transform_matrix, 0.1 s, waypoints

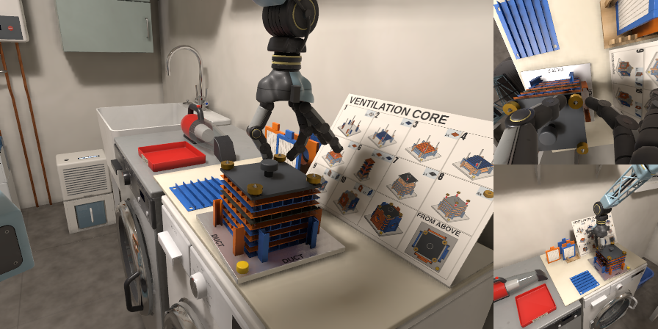R 661 -134 173, 0 0 -100, 83 -56 0, 33, tips 0 -29 176, 30 125 157, 0 27 178, -30 125 157. Base. Camera 92 -519 402, 71 60 -36, 65 -76 3
matrix: 0.559 0.829 -0.003 0.661 0.829 -0.559 0.000 -0.134 -0.002 -0.003 -1.000 0.173; gripper: 0.033; thumb: 0.000 -0.029 0.176; index: 0.030 0.125 0.157; middle: 0.000 0.027 0.178; ring: -0.030 0.125 0.157
base: 0.000 0.000 0.000

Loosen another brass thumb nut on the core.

matrix: 0.551 0.835 0.000 0.660 0.835 -0.551 -0.002 -0.135 -0.002 0.000 -1.000 0.171; gripper: 0.025; thumb: 0.000 -0.025 0.176; index: 0.030 0.126 0.157; middle: 0.000 0.022 0.178; ring: -0.030 0.124 0.157
base: 0.000 0.000 -0.001
